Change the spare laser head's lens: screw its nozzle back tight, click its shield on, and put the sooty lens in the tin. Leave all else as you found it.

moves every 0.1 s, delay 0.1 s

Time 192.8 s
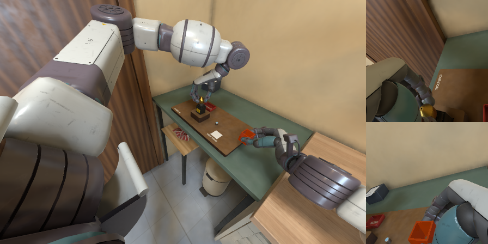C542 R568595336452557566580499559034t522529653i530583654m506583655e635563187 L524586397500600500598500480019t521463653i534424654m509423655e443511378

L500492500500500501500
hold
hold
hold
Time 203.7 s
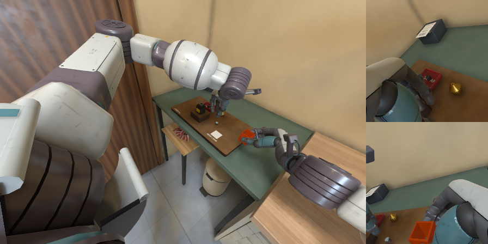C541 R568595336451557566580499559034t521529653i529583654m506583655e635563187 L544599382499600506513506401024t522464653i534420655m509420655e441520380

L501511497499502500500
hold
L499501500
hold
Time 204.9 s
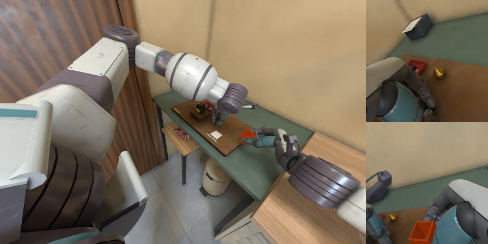C542 R568595336452557566580499559034t521529653i529583654m506583655e635563187 L546612379499600505507505400010t522458653i534428655m509427655e444524381

L500500499t499500500i500507500m500502500
Lt500497499i499502499m500501499
Lt500493498i499502498m500503498
Lt501490497i499502498
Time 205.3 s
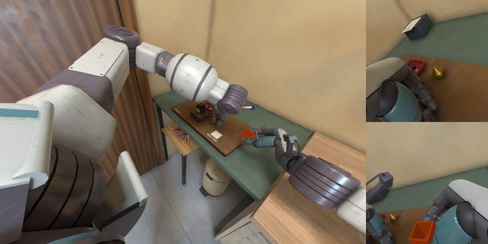C542 R568595336452557566580499559034t521529653i529583654m506583655e635563187 L546612379500600505507505400007t521458654i534432655m509429655e444524381

L500498500t501492498i499502499
L499487501500499500500t501492498i499503499e497494499
L497473503500497500500i499504499m499504498e493489498
L488457510500489500500t501492497e489485496
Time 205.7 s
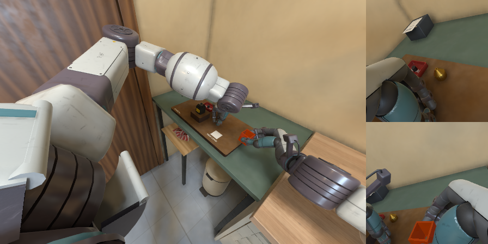C542 R568596336452557566580499559034t521529653i529583654m506583655e635563187 L546609379500600505508505400006t522456653i533431655m509429654e444524381

L477448519500479500500i499505498e484484495
L466449528500470501500t501490497i499506498m500506498
L461457533500466501500t501489497
L464472531500468501500
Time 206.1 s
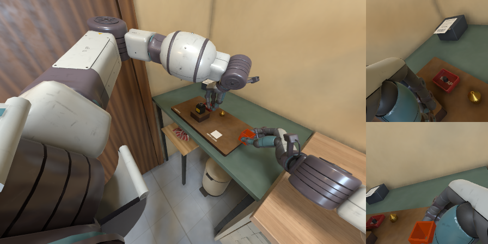C541 R568595336452557566580499559034t521529653i529583654m506583655e635563187 L535588387499600505539505408004t522456653i534432655m509429654e437518379

L471487525500474501500e493498498
L483503515500484502500
L492512507501492502500
L498512502
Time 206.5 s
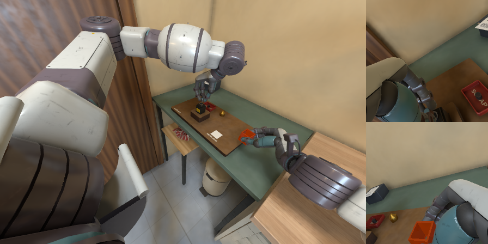C542 R568595336452557566580499559034t521529653i529583654m506583655e635563187 L525585395497600503565504424004t522455653i534432655m509429655e433517378

hold
hold
hold
L499501500
L499504500
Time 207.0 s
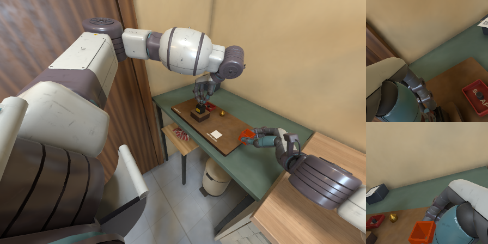C542 R568595336452557566580499559034t521529653i529583654m506583655e635563187 L525587396496600504566506425004t522455653i534432655m509429655e434518379

L499505500
L500504501
L501502501
L501501502
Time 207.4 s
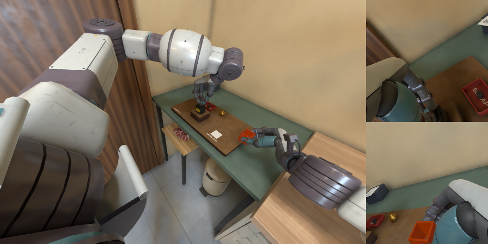C542 R568595336452557566580499559034t521529653i529583654m506583655e635563187 L525588396496600504566506425004t522455653i534432655m509429655e433519379

L499501502
L498501501
L497501500
L498501499
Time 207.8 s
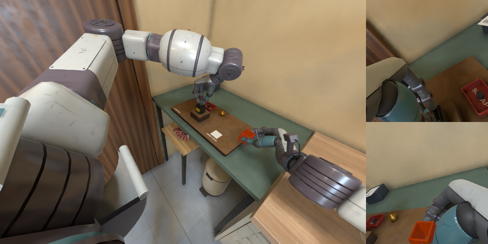C542 R568595336452557566580499559034t521529653i529583654m506583655e635563187 L524589396496600504566506425004t522455653i534432655m509429655e433519379

L499501498
L500501497
L501501498
L502502498
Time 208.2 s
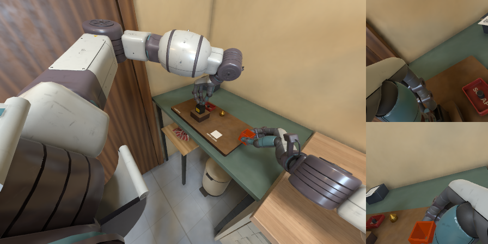C542 R568595336452557566580499559034t521529653i529583654m506583655e635563187 L524589396496600504566506425004t522455653i534432655m509429654e433519379

L502501499
L502501500
Rt503529492m501489496 L502502502
L501501502
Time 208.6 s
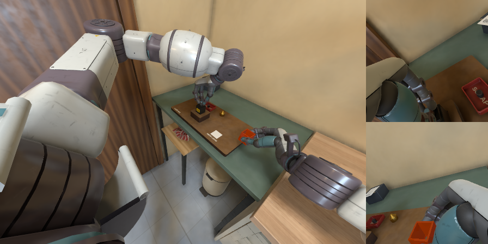C542 R568595336452557566580499559034t521529653i529583654m506583655e635563187 L525589396496600504566506425004t522455653i534432655m509429654e434519379

L500501502
L499501502
L499501501
L499501500
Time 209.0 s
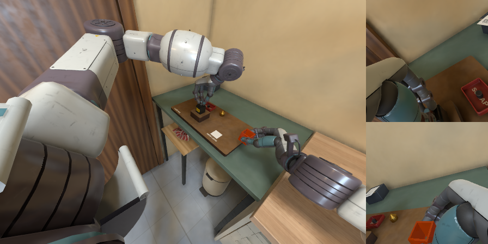C541 R568595336452557566580499559034t522529653i529583654m506583655e635563187 L525589396496600504566506425004t522455653i534432655m509430654e434519379

hold
L499501500
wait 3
L500502500
L500503500
hold
hold
L499502500t500495499i499503499m500503499
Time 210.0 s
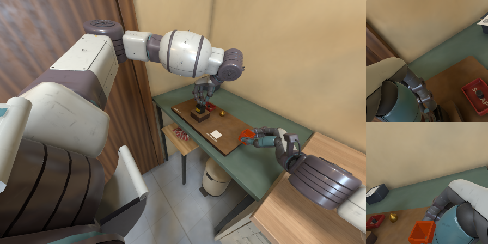C541 R568595336452557566580499559034t522529653i529583654m506583655e635563187 L525589396496600504566506425004t522455653i534432655m509430654e434520379

L499501500t500499500i500500501m500501500
Lt500501500i500499500m500499500
hold
Lt500500499i500499499m500498500
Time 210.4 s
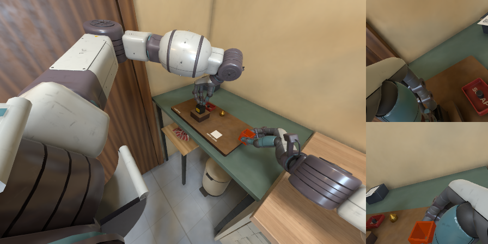C542 R568595336452557566580499559034t522529653i529583654m506583655e635563187 L524589396496600504566506425007t522458653i534431655m509429654e433520379

Lt500500499i500498499m500498500
Lt500504500i500494500m500493501
L500499501t500509500i500487500m500489501
L501490501t500512500i500485500m500488500
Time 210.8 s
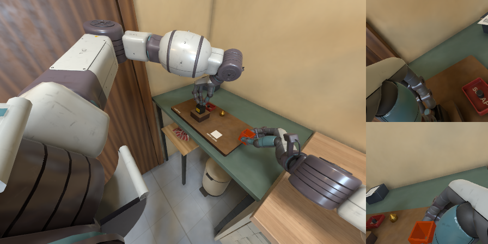C542 R568595336452557566580499559034t522529653i529583654m506583655e635563187 L524589396496600504566506425013t522460653i534427654m509425654e433520379

L503482500499502499500t500512500i500487500m500489500e499491498
L513485501499511499500t500511500i500490500m500490500
L525495503499520500500t500506500
L540514505498531500500
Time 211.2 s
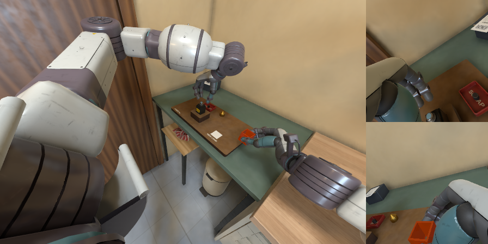C541 R568595336452557566580499559034t522529653i529583654m506583655e635563187 L528584397497600503558504419043t522474653i534411654m509411654e433518379

L551528507497540499500e509506503
L552535507497542498500e507508503
L547531506498538498500e507506502
L534523504499529497500
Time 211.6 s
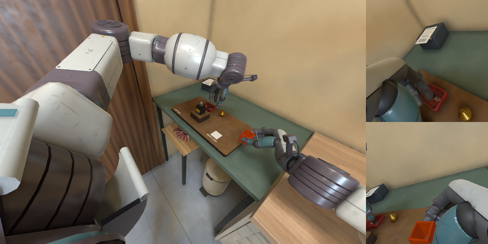C542 R568596336452557566580499559034t522529653i529583654m506583655e635563187 L549597400498600500504500400046t522475653i534409654m509409654e439520380

L523515502499519497500
L512505501500510497500
L504504500
hold
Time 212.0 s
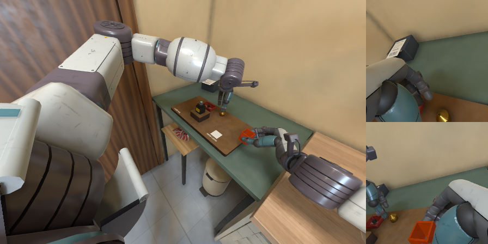C542 R568595336452557566580499559034t522529653i529583654m506583655e635562187 L555600400499600500486500401046t522475653i534409654m509409654e439521380

hold
L504513499t500498500i500501500m500502500
L508525499t500495500i500504500m500505500
L508531499e514507503
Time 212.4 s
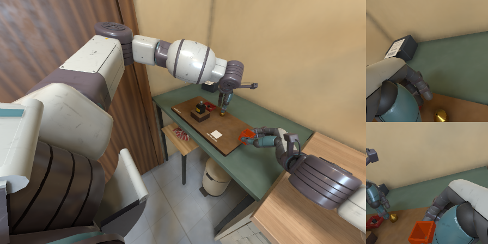C541 R568595336452557566580499559034t522529653i529583654m506583655e635563187 L557603400500600500486500401044t522475653i534410654m509410654e440522380

L506525500t500496500i500504500m500505500e510505502
L502515499500499500500t500497500i500504500m500505500e506502501
Li500504500m500505500e504501500
Lt499497500i500504500m500505500
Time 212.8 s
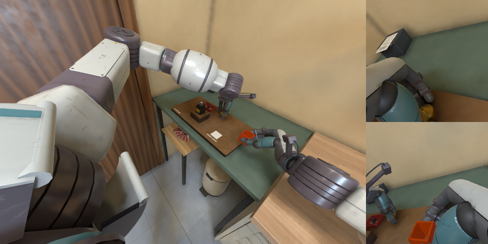C542 R568595336451557566580499559034t522529653i529583654m506583655e635563187 L558611400500600500487500401033t522469653i534415654m509417655e445524381

Lt499497500i500505500m500505500
Lt499497500m500505500
Lt500497500i500504500m500505500
Lt500496500i500505500m500502500
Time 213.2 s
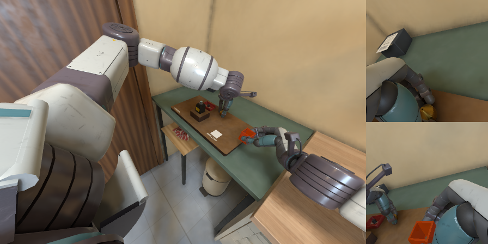C542 R568594336452557566580499559034t522529653i529583654m506583655e635562187 L558610400500600500487500401025t521467653i534420654m509422655e444523381

Lt500501500m500499500
Li500505500
Lt500496500i499501500m500503499
Lt501486497i499504498m500507497
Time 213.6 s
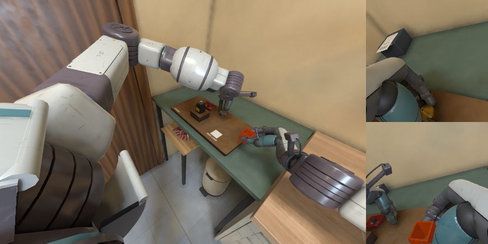C542 R568594336452557566580499559034t522529653i529583654m506583655e635562187 L558610400500600500487500401024t521468653i534424655m509422655e444523381

Lt502484496i499504498m500508497
L500498500t502483496i499507498m500508497
L499488500500499500500
L496476500500495500500m499509497
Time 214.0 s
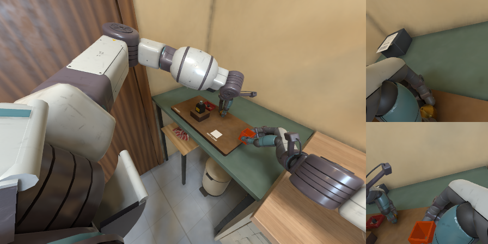C542 R568594336452557566580499559034t522529653i529583654m506583655e635562187 L558610400500600500487500401020t522464653i534424654m509423654e444523381

L485464499500481500500t501484496e496488498
L473458498500467500500t501483495i498508497e501483497
L465458497500457501500t501481494i498509497m499510496e505482497
L462462497500452502500t501478493i498511496m499511495e508486498
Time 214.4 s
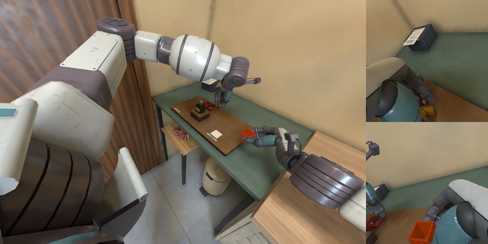C542 R568594336451557566580499559034t522529653i529583654m506583655e635562187 L551595399501600500519500402020t522464653i533424654m509424655e443518380

L462464497500450502500e509488498
L462467497500451502500e505490498
L465471498500455502500e502482496
L468477498499460502500e502468492
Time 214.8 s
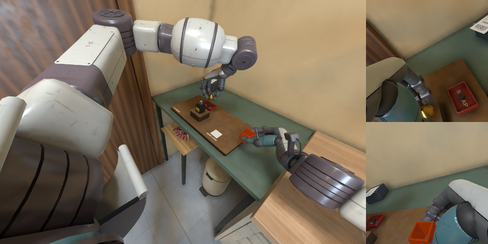C542 R568594336451557566580500559034t522529653i529583654m506583655e635562187 L535581397502600500577499436019t521464653i533424654m508424654e443513379

L473488498499466502500e501471492
L478502498499472502500e500484495
L485515499499481502500
L493519501
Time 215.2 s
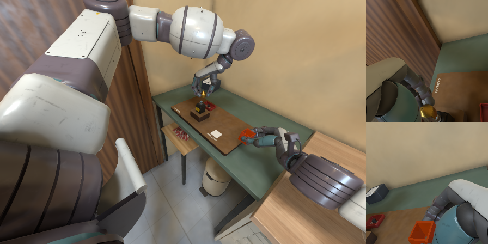C541 R568594336451557566580499559034t522529653i529583654m506583655e635562187 L525578396501600500597499475019t521463653i533424654m508424654e443505377

L497516501500497501500
L499507500500499501500
hold
hold
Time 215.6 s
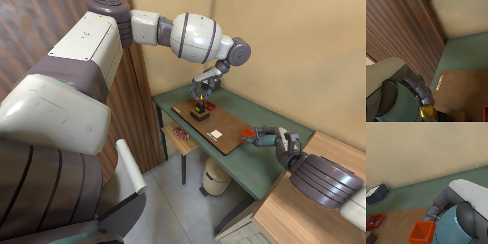C542 R568594336452557566580499559034t522529653i529583654m506583655e635562187 L524583396500600500598500480019t521464653i533424654m508424654e443506377

L500501500
L500507501
L500512500
L500513500
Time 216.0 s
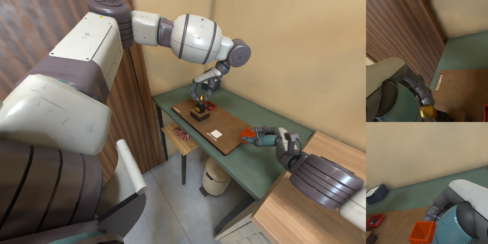C542 R568594336452557566580499559034t522529653i529583654m506583655e635562187 L524585396500600500598500480019t521464653i533424654m508424654e444507377

L501509500500504500500
L501504500500522499500
L500502499500543499500e472513500
L500502500500555499500e457526500
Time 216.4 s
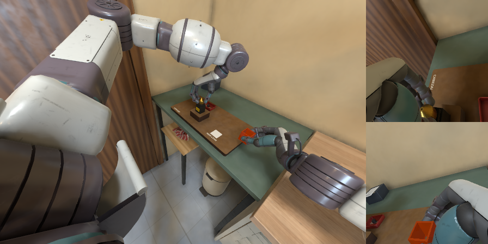C541 R568594336451557566580499559034t522529653i529583654m506583655e635562187 L524588397500600500592500461019t521464653i533424654m508424654e442508378

L500502500500558499500t500479493i499510497e449535498
L501502501500558499500
L501501500500557499500
L502501499500556498500e440540485
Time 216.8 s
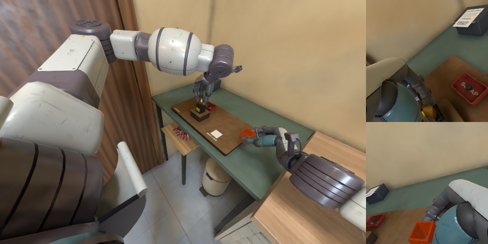C541 R568594336452557566580499559034t522529653i529583654m506583655e635562187 L524588397499600499527500404019t520464653i534425654m508424654e418522376

L502501499500555498500
L500501499500552498500
L500501498500549498500
L500501498499547498500
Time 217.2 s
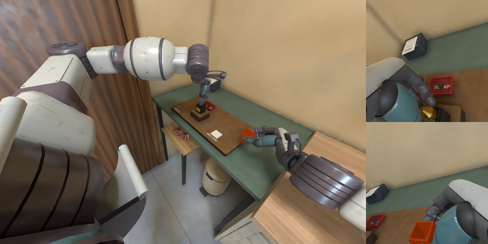C542 R568594336452557566580499559034t522529653i529583654m506583655e635562187 L525588396498600500463499407019t520464653i534425654m508424654e402533370

L500500498499545498500
L499500498499542498500
L499500499500540498500
L499500500499539499500
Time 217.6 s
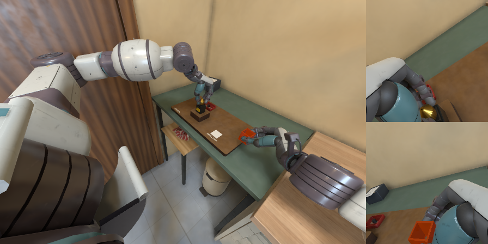C542 R568594336452557566580499559034t522529653i529583654m506583655e635562187 L524588396499600500416499446019t520464653i534425654m508424654e391540364

L499500500499539499500
L499500500499539499500
L499500501499539500500
L499500502500540500500
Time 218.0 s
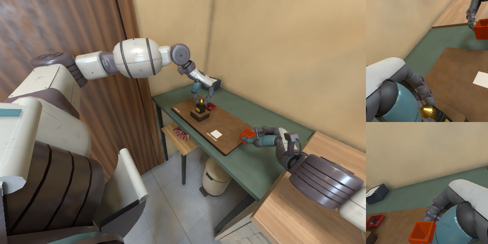C542 R568594336452557566580499559034t522529653i529583654m506583655e635562187 L524588396500600500400500499019t520464653i534425654m508424654e390540364

Re500501500 L500500502500542500500e527484515
L500500501500545500500
L500499501500550501500
Rt502529492i500482494m500488495 L501500501500554501500e554476522
